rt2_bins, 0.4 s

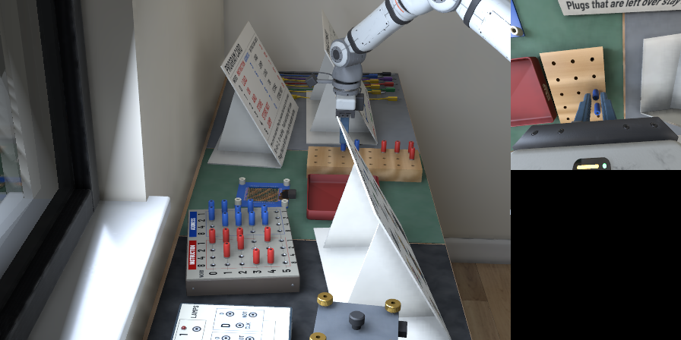R 448 -547 73, 0 -1 -100, -12 -99 1, 18. Base. Camera 703 1344 880, -1 -90 -43, -100 2 0

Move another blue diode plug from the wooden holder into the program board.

0 128 128 119 128 128 128 214 128 128 128
